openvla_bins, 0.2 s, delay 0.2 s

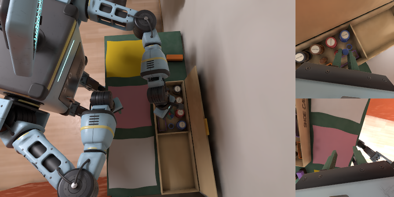R -165 78 894, 4 35 94, -88 46 -13, 50. L 117 85 927, 37 49 79, -57 79 -22, 19. Base. Camera 1039, 0 -27 -96

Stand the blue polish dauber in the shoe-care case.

128 128 128 128 128 128 116 130 138 141 127 128 129 20 128 128 128
